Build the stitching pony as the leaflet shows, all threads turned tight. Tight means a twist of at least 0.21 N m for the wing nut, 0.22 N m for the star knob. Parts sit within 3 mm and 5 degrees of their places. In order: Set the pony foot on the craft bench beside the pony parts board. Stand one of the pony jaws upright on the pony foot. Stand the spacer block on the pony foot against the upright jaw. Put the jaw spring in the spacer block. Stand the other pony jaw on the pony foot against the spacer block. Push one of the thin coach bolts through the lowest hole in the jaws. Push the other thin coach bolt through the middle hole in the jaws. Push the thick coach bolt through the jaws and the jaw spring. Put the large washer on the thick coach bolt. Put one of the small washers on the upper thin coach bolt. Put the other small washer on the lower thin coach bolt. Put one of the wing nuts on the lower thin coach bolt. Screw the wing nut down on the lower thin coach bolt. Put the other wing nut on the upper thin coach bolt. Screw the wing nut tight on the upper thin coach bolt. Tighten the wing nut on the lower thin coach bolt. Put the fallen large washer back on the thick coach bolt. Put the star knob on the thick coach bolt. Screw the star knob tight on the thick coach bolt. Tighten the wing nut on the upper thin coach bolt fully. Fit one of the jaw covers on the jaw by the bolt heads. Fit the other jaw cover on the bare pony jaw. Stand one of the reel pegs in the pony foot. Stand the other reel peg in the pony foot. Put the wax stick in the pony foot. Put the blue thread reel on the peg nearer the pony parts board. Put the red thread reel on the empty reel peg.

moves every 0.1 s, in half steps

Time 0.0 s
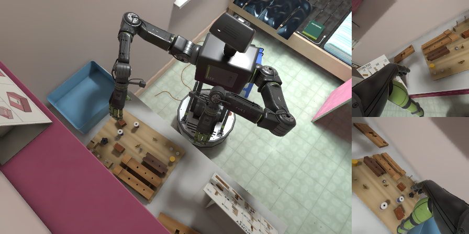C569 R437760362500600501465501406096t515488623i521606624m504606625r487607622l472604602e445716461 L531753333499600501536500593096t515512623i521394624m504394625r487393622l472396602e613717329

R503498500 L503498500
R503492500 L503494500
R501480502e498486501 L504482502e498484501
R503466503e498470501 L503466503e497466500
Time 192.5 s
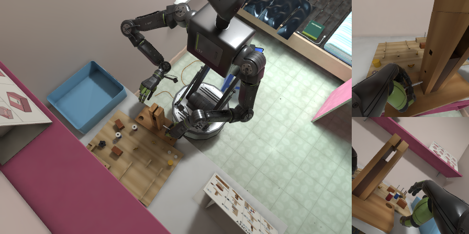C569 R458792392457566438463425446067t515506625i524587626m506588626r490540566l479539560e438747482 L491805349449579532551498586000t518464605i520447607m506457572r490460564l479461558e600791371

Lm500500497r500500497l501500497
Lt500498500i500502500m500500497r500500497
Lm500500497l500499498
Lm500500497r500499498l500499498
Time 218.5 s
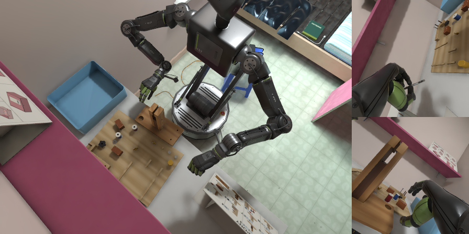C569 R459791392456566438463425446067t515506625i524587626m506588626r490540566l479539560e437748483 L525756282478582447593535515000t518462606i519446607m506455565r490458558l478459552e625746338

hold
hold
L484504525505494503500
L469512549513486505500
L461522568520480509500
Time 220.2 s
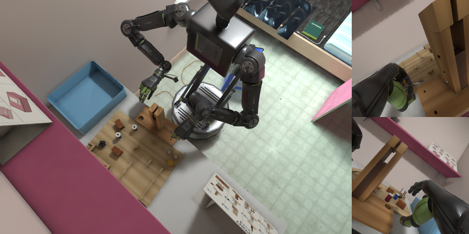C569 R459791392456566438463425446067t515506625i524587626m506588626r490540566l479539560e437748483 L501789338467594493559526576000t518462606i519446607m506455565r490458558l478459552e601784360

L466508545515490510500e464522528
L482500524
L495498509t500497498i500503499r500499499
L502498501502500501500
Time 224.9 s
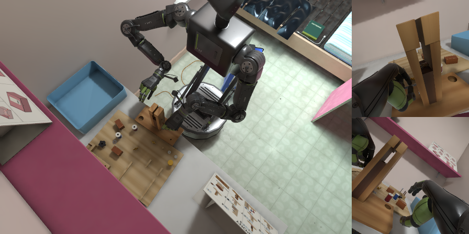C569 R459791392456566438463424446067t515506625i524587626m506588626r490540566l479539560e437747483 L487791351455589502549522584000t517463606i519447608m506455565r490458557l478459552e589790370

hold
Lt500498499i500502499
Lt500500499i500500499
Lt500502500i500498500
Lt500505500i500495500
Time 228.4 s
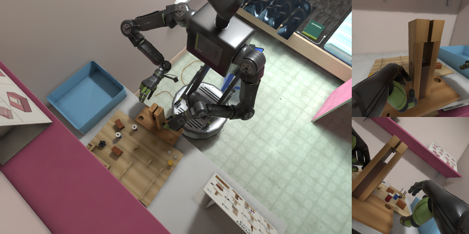C569 R459791392456566438463424446067t515506625i524587626m506588626r490540566l479539560e437748483 L487793356437575522555522581012t517472606i517434607m506456574r490459566l478461560e602792374

L524488486
L527488483
L524488486
hold
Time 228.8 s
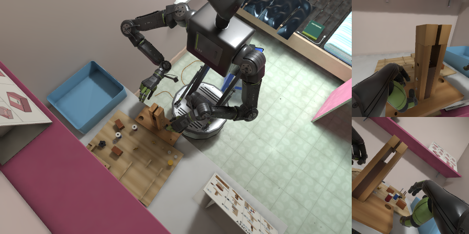C569 R459791392456566438463424446067t515506625i524587626m506588626r490540566l479539560e437748483 L492791352437575522555522581012t517472606i517434607m506456574r490459566l478461560e607790372

L505496498
L502498501
hold
hold
Lt500503504i499496506
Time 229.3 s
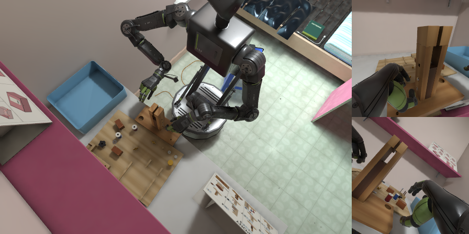C569 R459791392456566438463424446067t515506625i524587626m506588626r490540566l479539560e437748483 L492791352437575522555522581012t517472606i517434608m506456574r490459566l478461560e607790371

Lt500513514i497484515
Lt501524518i497469517
Lt501533513i499466509
Lt498528504
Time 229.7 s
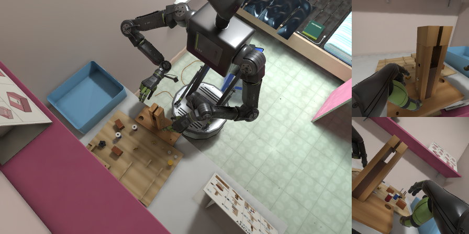C569 R459791392456566438463424446067t515506625i524587626m506588626r490540566l479539560e437748483 L492791352437575522555522581058t518501625i514399625m506456574r490459566l478461560e607790371

Li501491498
Lt497507498
hold
L504494500t499493501i500506502
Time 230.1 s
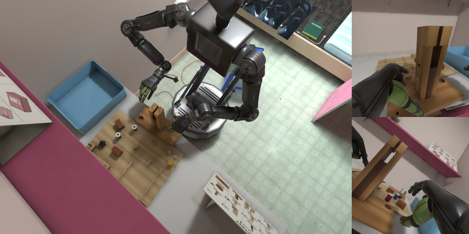C569 R459791392456566438463424446067t515506625i524587626m506588626r490540566l479539560e437748483 L492791352437575522555522581072t515512623i515395624m506456574r490459566l478461560e607790371

L516472495499502502500t500489501i500511501
L529446488497504501500t500486501i500512501
L541424483495506497500t500488500i500511500
L547412480495508497500t500488500i500511500
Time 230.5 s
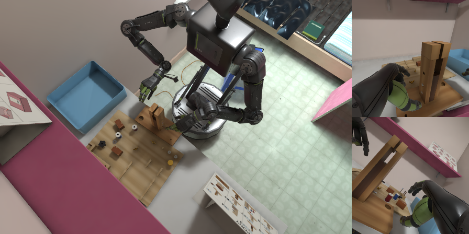C569 R459791392456566438463424446067t515506625i524587626m506588626r490540566l479539560e437748483 L499778349438576522557524578048t515496624i515410625m506456574r490459566l478461560e610786365

L550408479494510499500t500487500i500512500e532442433
L551408478492510498500t500487500i500511500e535436435
L554410477491510495500t500489500i500512500
L557410474490510497500t500491500i500512500
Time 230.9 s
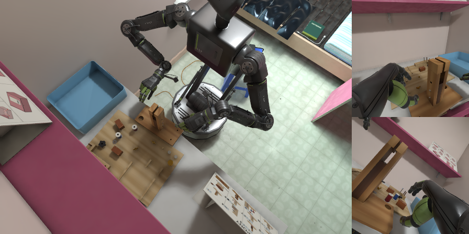C569 R459791392456566438463424446067t515506625i524587626m506588626r490540566l479539560e437748483 L510758344441578522563528572026t515482624i515425626m506456574r490459566l478461560e617772352

L561416472489510496500t500492500i500512500
L567426466484510496500t500491500
L575444459478510495500t500491500i500506500e577432501
L580468453473510495500t500496500i500504500e582450524
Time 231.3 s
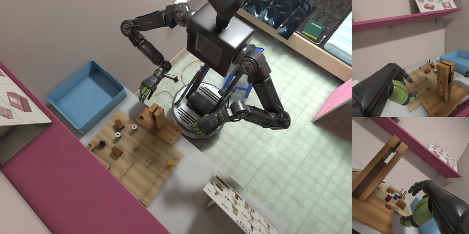C569 R459791392456566438463424446067t515506625i524587626m506588626r490540566l479539560e437747483 L526744335445582514569535563011t515471625i515435626m506456574r490459566l478461560e631757347

L581494448471506495500t500500499i500502500e573484546
L577516446469502499500t501496499i501506499m500500499r500500499l500500499e553526565
L572536448468498501500t500501500i500501500m500500501r500501500l501500500e534558580
L564554448465496501500t500496500i500505499m500500499r500500499l501500499
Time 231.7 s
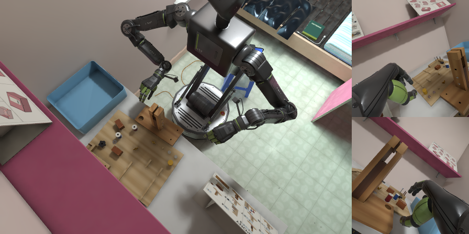C569 R459791392456566438463424446067t515506625i524587626m506588626r490540566l479539560e437748483 L542750322445584495570549553008t515470624i516439625m506456574r490460566l479461559e644760360

L553570456465492506500t499500500i499498500m500500501r500500501l501500500
L544582469466490509500t500499500
L530594487467488510500l500500501
L516600500469490511500
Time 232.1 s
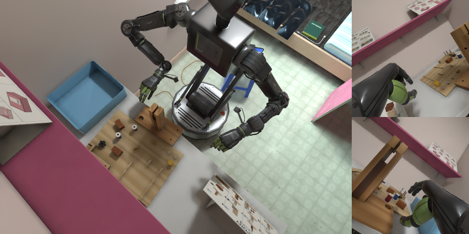C569 R459791392456566438463424446067t515506625i524587626m506588626r490540566l479539560e437748483 L551769316442576470562565544007t515469624i515437625m506456575r490460566l479461560e645775383

L506586510477492508500
L502564513485494506500
L501534507491496504500
hold
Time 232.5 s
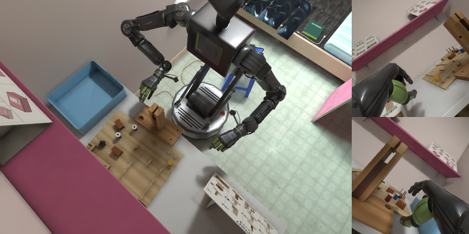C569 R459791392456565438463424446067t515506625i524587626m506588626r490540566l479539560e437748483 L552780317440570460558572539008t515469624i515437625m506456575r490460567l479461560e645779397

hold
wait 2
L497498501
L496498503
L496498503
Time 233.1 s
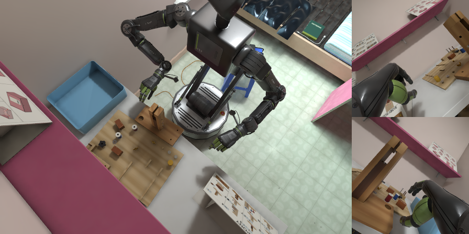C569 R459791392456566438463424446067t515506625i524587626m506588626r490540566l479539560e437748483 L551780317440570461558572539008t515469624i515437625m506456575r490460567l479461560e645779397

hold
hold
hold
B501500497
B502501488
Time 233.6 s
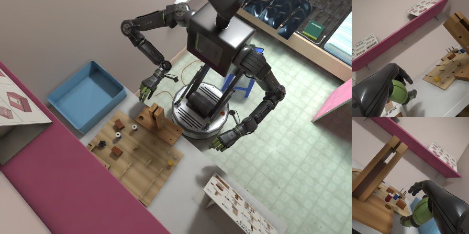C569 R459790392456565438463424446067t515506625i524587626m506588626r490540566l479539560e437748483 L551780317440570461558572539008t515469624i515437625m506456575r490460567l479461560e644779397

B504501475
B506502462
B509502450
B511503440
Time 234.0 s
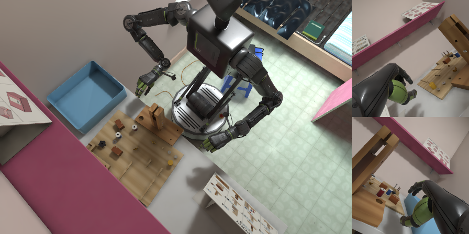C569 R452790401450565443457424450067t515506625i524587626m506588626r490540566l479539560e440748493 L535780316436570467562572532008t515469624i515437625m506456575r490460567l479461560e637779386

B512503433
B512503428
B513503425
B513503425
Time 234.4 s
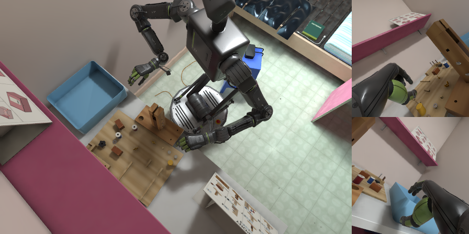C569 R441791420439566455448424461067t515506625i524587626m506588626r490540566l479539560e449748513 L505780319431570482567572519008t515469624i515437625m506456575r490460567l479461560e619779366

B513503427
B512503431
B510502439
B509502448
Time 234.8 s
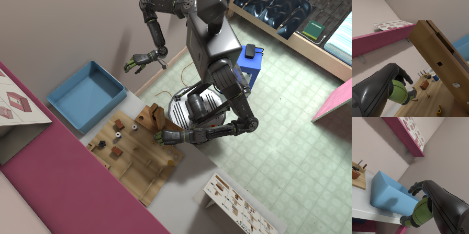C569 R435791440431566469441425472067t515506625i524587626m506588626r490540566l479539560e462748530 L476780329429570496570571504008t515469624i515437625m506456575r490460567l479461560e598779351

B507502459
B505501471
B503501485
hold
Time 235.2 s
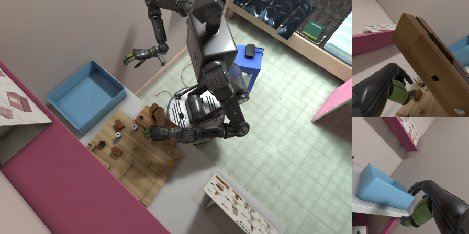C569 R433791450429566475438424478067t515506625i524587626m506588626r490540566l479539560e469748536 L464780335429570503570572498008t515469624i515437625m506456575r490460567l479461560e587779345

hold
hold
hold
hold
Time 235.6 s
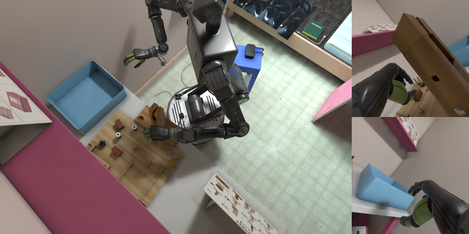C569 R433791450429565475438424478067t515506625i524587626m506588626r490540566l479539560e469748536 L464780335428570503570572498008t515469624i515437625m506456575r490460567l479461560e587779345

L482502488492506497500
L462504472483510496500
L439500463479512493500
L423494461475514491500
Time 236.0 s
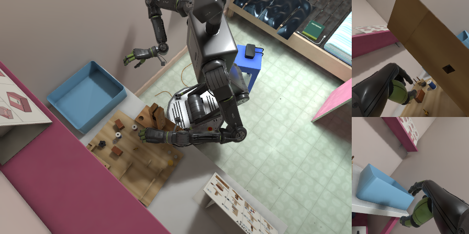C569 R433790450429565475438424478067t515506625i524587626m506588626r490540566l479539560e469748536 L457781330431572500571569486008t515469624i515437625m506456575r490460567l479461560e580776335

L413488463471514492500
L411488465468514490500
L413490467468512490500e401476454
L415492466469510492500e402482472
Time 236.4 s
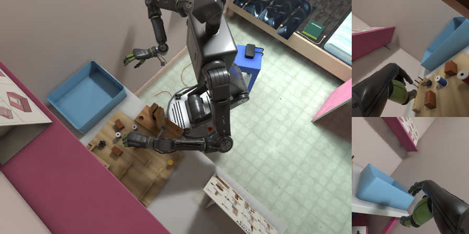C569 R433791449429566476438425478067t515506625i524587626m506588626r490540566l479539560e469748536 L437779322436576491573558465008t515469624i515437625m506456575r490460567l479461560e559770322

L416498470469510492500
L420502472467510492500
L422508475467508492500
L425510479467508492500
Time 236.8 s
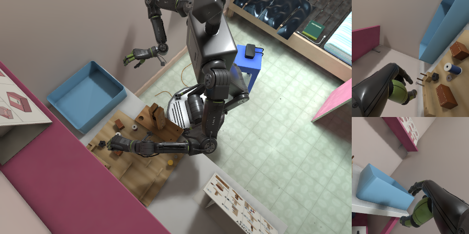C569 R433791449429566476438425478067t515506625i524587626m506588626r490540566l479539560e469748536 L419780315440576477573543447008t515469624i515437625m506456575r490460567l479461560e539766319

L427516483467508492500
L430520485467508494500
L432526490467508494500
L431528495467508494500
